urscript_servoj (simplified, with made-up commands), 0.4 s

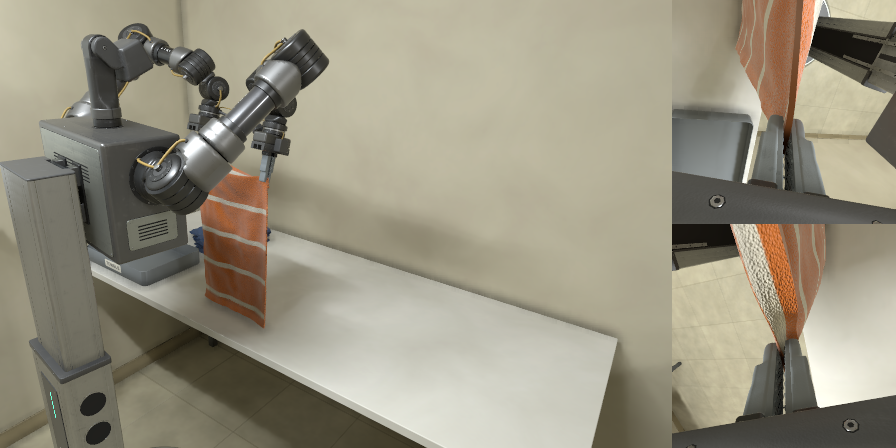R joints 134 15 -115 109 -68 54 -99, 407 -133 477, -30 -4 -95, 94 14 -31, 4. L joints 136 20 -110 116 -61 54 109, 370 121 495, -30 -4 -95, -94 -14 30, 4. Torso joints 867. Base. Camera -431 -1150 850, 70 62 -36, 67 -74 4
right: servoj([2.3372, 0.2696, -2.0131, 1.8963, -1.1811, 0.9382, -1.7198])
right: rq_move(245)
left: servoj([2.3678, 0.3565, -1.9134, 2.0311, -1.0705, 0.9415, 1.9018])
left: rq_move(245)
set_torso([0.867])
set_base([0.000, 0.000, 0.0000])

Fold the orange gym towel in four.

right: servoj([2.3360, 0.2604, -2.0239, 1.8764, -1.1841, 0.9359, -1.7374])
right: rq_move(255)
left: servoj([2.3685, 0.3530, -1.9251, 2.0169, -1.0769, 0.9378, 1.8807])
left: rq_move(241)
set_base([0.000, 0.000, 0.0003])
